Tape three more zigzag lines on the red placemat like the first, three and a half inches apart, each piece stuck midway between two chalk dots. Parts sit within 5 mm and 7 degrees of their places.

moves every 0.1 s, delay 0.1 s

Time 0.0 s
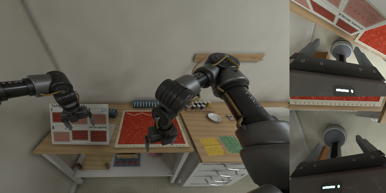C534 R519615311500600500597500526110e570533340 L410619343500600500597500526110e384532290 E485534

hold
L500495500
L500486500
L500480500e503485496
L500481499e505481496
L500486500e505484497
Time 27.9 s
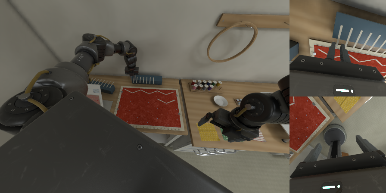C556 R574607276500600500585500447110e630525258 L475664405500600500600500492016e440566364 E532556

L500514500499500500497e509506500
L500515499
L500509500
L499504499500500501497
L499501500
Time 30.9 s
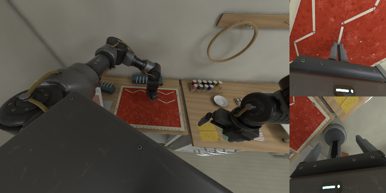C556 R574607276500600500585500447110e630525258 L515672356500600500539500408006e465569362 E532556

L499515501
L500510500500500500510
hold
hold
L500500500
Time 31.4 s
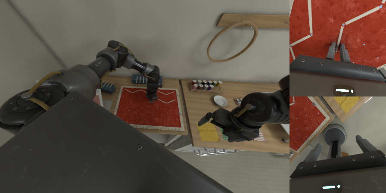C556 R574607276500600500585500447110e630525258 L515678356500600500538500408016e465573361 E532556

L499499500
L499495498499500500500
L499491495498500501500
L500494492498500501500
L501501490498500501500
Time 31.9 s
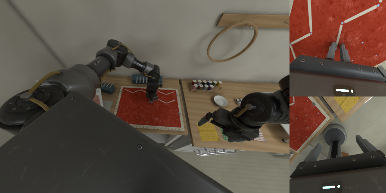C556 R574607276500600500585500447110e630525258 L514675355499600498538499408016e465572361 E532556

L501508492
L500510497499500500500
L500507500500500499500
L500504501500500498500
L500504501501500497500
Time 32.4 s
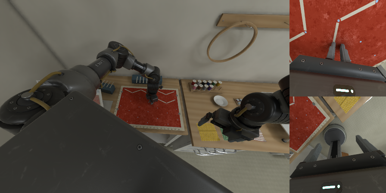C555 R574607276500600500585500447110e630525259 L515678353500600497538498408016e465574362 E532556

L500504501501500496500
hold
L500503501
L500499501e501495501
L503496502
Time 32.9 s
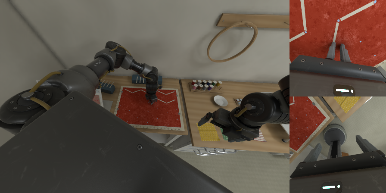C556 R574607276500600500585500447110e630525258 L515678353504600498538497407016e462574362 E532556

L515495507
L525498510
L521504508
L509508503
L500506500500500501500
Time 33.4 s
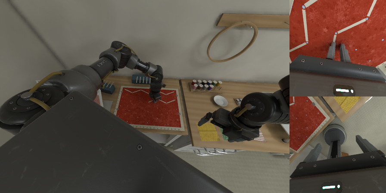C556 R574607276500600500585500447110e630525258 L522678356504600498538497407016e469573361 E532556

L499504500499500502500
L499503500499500503500
L499503500498500504500
L500499500
L501496501
